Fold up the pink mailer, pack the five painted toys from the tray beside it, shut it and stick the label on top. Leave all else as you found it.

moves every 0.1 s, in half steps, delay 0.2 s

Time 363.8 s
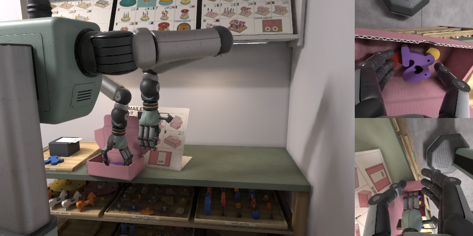C514 R470595524499600508461507408030t500475645i523523647m500523647r477523647e530497487 L427625550485599508405483528088t500556645i523444646m500450647r477449647e382512566

Lt500499500i500506501m500494500
Lt500498500i500509502m500493500
Lm500492500
Lm500491500
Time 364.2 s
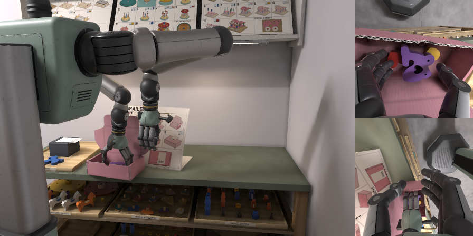C514 R470595524499600508461507408030t500475645i523523647m500523647r477523647e530497487 L427625550485599508405483528089t500557645i523442646m500450647r477445647e382512566

hold
Lm500491499
hold
L498502498
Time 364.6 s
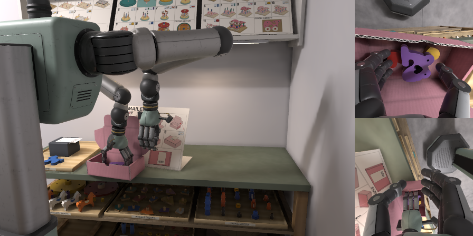C514 R470595524499600508461507408030t500475645i523523647m500523647r477523647e530497487 L427625550485599508405484528093t500556645i523445647m500446647r477445647e382512567

L498500498
L498482498m500503500
L498458500m500505501
L492434500500500500500
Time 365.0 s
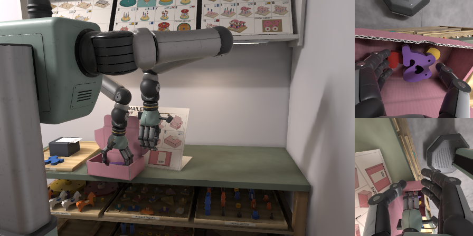C514 R470595525499600508461507408030t500475645i523523647m500523647r477523647e530497487 L427622550485598508405483528097t500556645i523445647m500441646r477445647e382511566

L482416501498502498500e468442513
L452426509492506488500m500502500e413444527
L422448514485512476500
L403472519489510476500
